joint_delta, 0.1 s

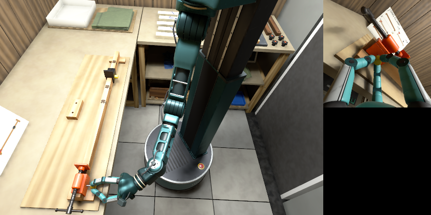R joints -48 15 68 -74 -35 157, 568 237 51, 90 -43 -6, -39 -86 34, 13, tips 0 -14 152, 14 8 152, -12 7 152. Torso joints 645. Base. Camera 469 527 843, -29 -53 -79, -90 43 5

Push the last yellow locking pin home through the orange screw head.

R508502497502508496487t500520488i473485480m526487482 B500500500
